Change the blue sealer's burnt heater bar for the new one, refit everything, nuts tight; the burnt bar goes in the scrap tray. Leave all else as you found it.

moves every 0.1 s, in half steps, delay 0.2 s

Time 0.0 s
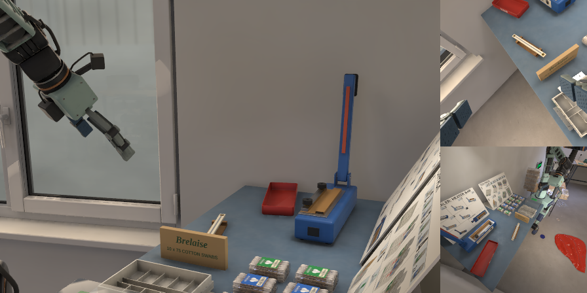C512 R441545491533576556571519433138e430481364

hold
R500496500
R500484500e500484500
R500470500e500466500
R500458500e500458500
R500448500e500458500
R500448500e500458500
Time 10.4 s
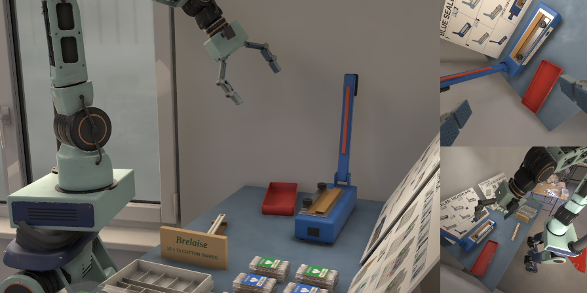C512 R526525573557582502424553463138e410452528

R518534471554588513500
R518532471552590513500
R518532471550592513500
R518534471546592514500
R518534471544594512500
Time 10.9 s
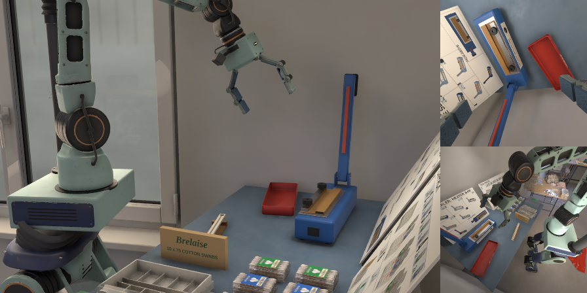C512 R531534566547588502428536560138e417452534

R518534471544596512500
R518532471542596513500
R520532471538596513500
R518534471536598511500
R518532471534600512500
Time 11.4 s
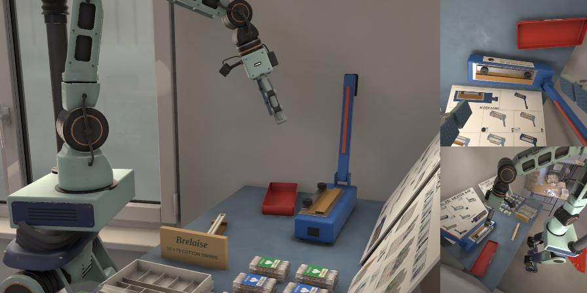C512 R536543558536593501507496600138e427452539

R518532471532598512500e544512524
R520534471530602512500
R521532473528602512500
R518532469526602511500
R518534471522602511500
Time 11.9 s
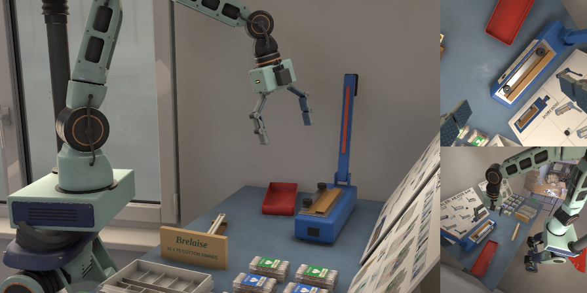C512 R541553550525597501586478546138e439455545

R519534473520602511500
R518534471518604512500
R518532469516604512500
R518532471514604512500
R520534471510604511500
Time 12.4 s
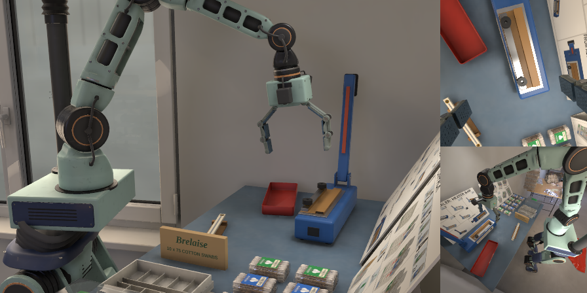C512 R547562542513599501585489449138e453461551

R519534473508602511500
R515528478505588509500
R513522480501574508500
R510516485501558506500
R507514489501542504500
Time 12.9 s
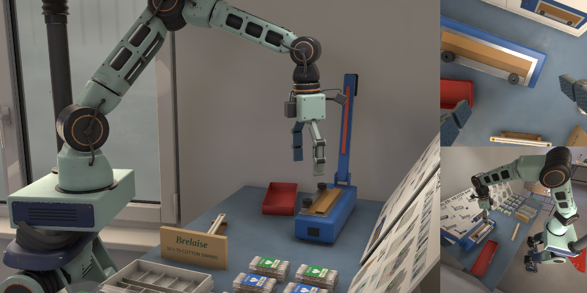C512 R552570534503600501509500400138e468472557

R503508492500522502500
hold
hold
hold
R499514504498502500460
R497532508498502500460
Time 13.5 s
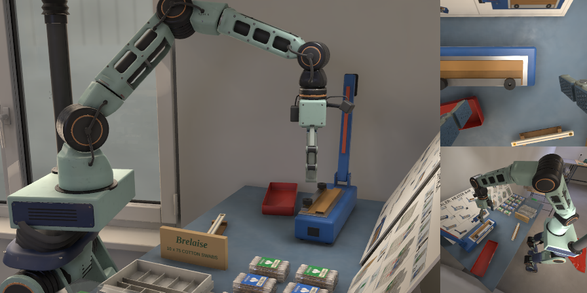C512 R553573532500600500483500402138e473476559

R497540510500502500460
R495540511500502498460e506510515
R495538511500502498460
R497534508500502500460
R498532502500502500460
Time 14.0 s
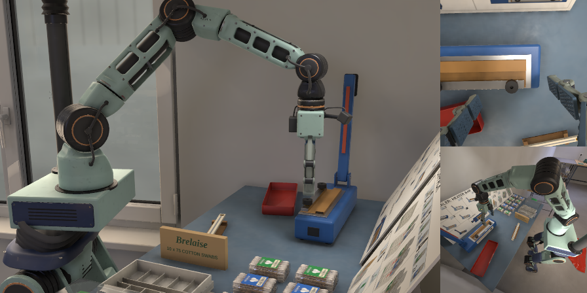C512 R552580534500600500481500402103e474478562

R498528500500502500460
R500514502
hold
hold
hold
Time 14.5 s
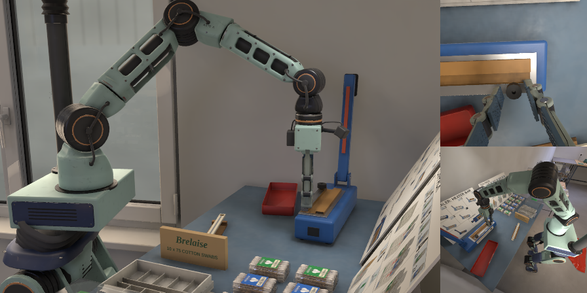C512 R551588535500600500479500402034e476481563

R500500498500500500479
hold
R500500500
hold
hold
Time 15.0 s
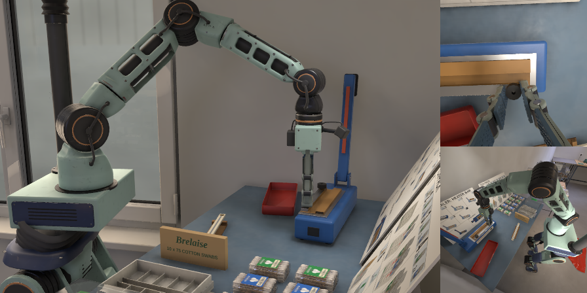C512 R552588535500600500479500402024e476481563

hold
R500500502500474500500
R500500502500430500500
R500500502500400500500
R500500502500392500500
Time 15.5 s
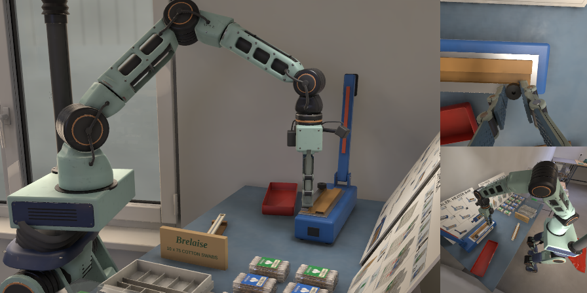C512 R552588535500600500494500400024e476480562

R500500502500390500500
R500500502500392500500
R500500502500390498500
R500498502500392498500
R500498502500392500500
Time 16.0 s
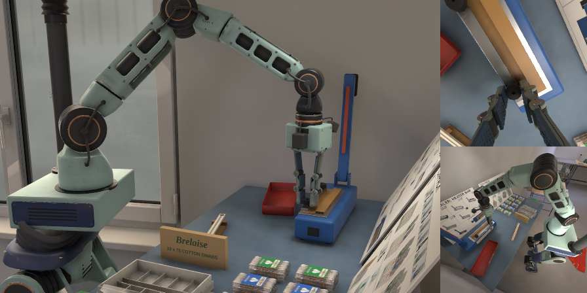C512 R551588535500600500583500444024e476477554

R500498502500390500500
R500498502500392498500
R500498502500390498500
R500498502500388500500
R500498500500392500500
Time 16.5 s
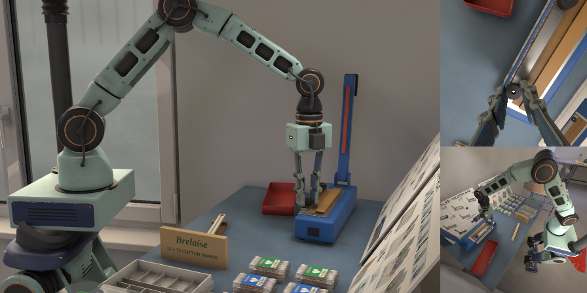C512 R551588535500600500590500543024e475475545

R500498500500392500500
R500498500500390500500
R500498500500390500500
R500498500498392500500
R500498500498390500500
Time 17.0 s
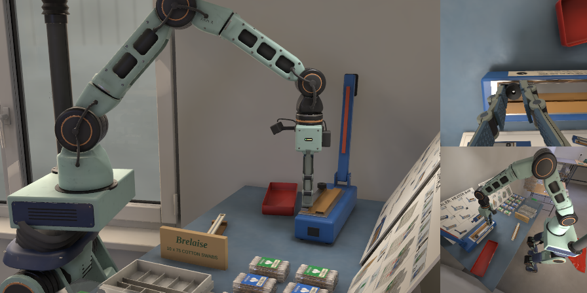C512 R551588535500600501509499600024e475474537

R500498500498390500500
R500498500498390500500
R500498500498390500500
R502498500498390500500
R502498498498390500500
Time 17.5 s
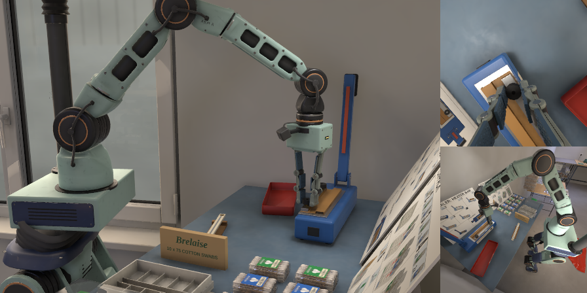C512 R551588535499600500418499558024e475474529

R502498498500392498500
R502498498500390500500
R502498498500390500500
R502498498500392500500
R502498498498392500500
